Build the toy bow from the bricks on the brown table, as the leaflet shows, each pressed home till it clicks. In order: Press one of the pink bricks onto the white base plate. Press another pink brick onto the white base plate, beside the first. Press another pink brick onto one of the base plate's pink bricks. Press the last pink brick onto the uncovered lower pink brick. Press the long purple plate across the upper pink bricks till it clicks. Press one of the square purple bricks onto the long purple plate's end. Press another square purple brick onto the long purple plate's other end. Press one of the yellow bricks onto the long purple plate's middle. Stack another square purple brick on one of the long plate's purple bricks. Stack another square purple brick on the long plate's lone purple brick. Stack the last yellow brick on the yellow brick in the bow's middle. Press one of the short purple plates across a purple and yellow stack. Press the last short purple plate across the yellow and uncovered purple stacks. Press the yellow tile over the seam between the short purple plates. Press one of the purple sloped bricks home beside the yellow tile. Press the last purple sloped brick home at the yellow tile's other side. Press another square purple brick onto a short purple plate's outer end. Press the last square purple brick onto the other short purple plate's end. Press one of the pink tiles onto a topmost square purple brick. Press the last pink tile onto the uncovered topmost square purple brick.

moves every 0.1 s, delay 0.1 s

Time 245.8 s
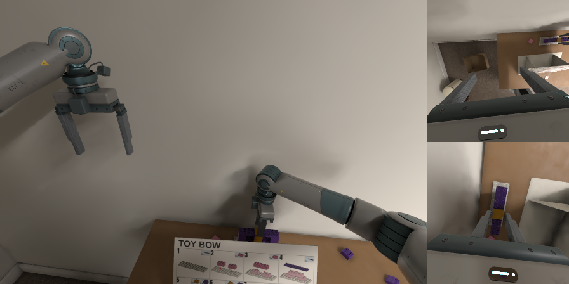C531 R546679373499600500491500400042e608606314 L425579363500600500600500498128e369548310

hold
R502499499500500499500
R502500499
R501504499
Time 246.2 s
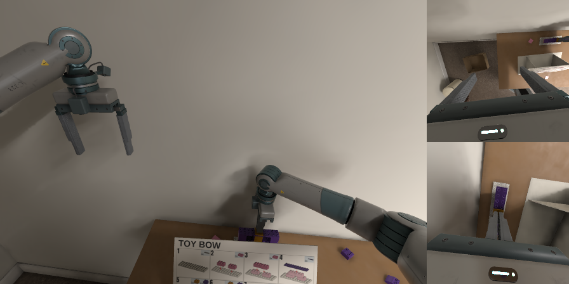C531 R546679373500600500491500400003e608606314 L425579363500600500600500498128e369548310

R500509498
R500514498
R501515499
R501513499
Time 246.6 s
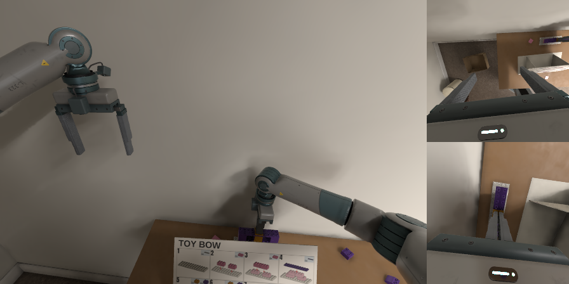C531 R546681373500600500491500400003e608607314 L425579363500600500600500498128e369548310

R501512499
R501507499
R501502499
R501501499
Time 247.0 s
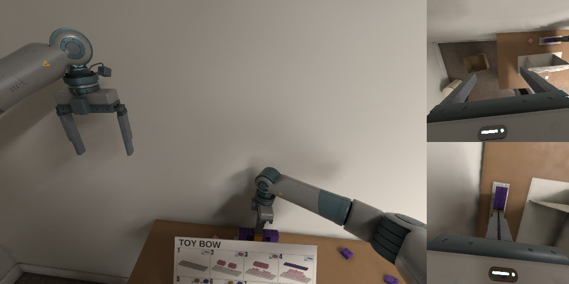C531 R546681374500600500491500400003e608607315 L425579364500600500600500498128e369549312

hold
R501501498
R501501498500500500500
hold
